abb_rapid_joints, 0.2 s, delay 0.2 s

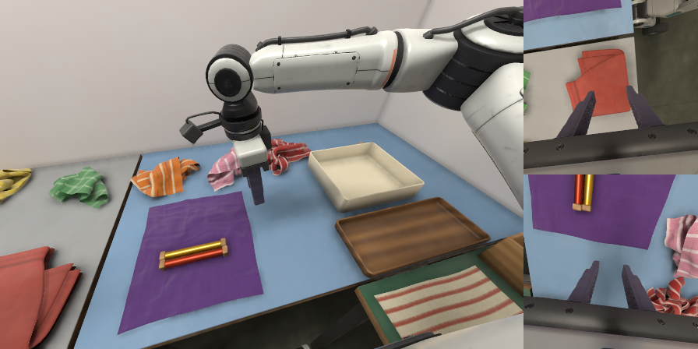R joints 110 21 -101 95 104 -91 -19, 453 -88 97, 4 -12 -99, 100 1 3, 44. L joints 129 82 -101 117 -72 111 -53, 331 389 169, 0 0 -100, -100 1 0, 60. Torso joints 210. Base. Head -15 42. Camera 151 -22 426, 72 -19 -67, -26 -97 0
T_ROB_R: MoveAbsJ [110.3,21.2,-101.2,95.1,104.4,-90.8,-19.3], vmax, fine, tool0;
T_ROB_R: g_MoveTo 44.3;
T_ROB_L: MoveAbsJ [128.9,82.0,-101.1,117.1,-71.9,111.5,-52.7], vmax, fine, tool0;
T_ROB_L: g_MoveTo 60.0;
Set_torso [209.9];
Set_base [0.0,0.0,0.0];
Set_head [-15.1,41.9];

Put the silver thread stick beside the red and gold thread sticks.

T_ROB_R: MoveAbsJ [112.9,28.1,-104.0,92.5,102.1,-94.2,-30.0], vmax, fine, tool0;
T_ROB_L: MoveAbsJ [128.9,81.9,-101.1,117.1,-71.9,111.5,-52.7], vmax, fine, tool0;
Set_head [-15.1,42.0];
